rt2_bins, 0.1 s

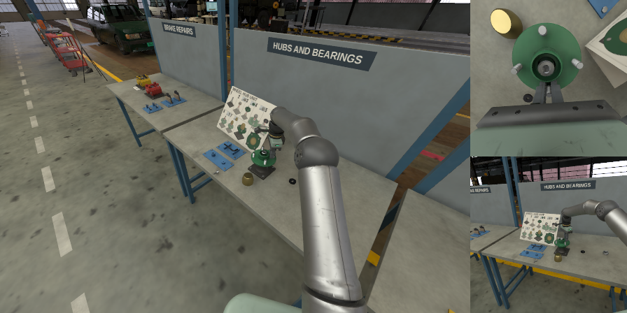R 715 147 106, 0 1 -100, 97 23 0, 9. Camera 15 170 698, 73 17 -67, 23 -97 0

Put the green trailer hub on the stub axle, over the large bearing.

0 128 128 124 124 127 128 180
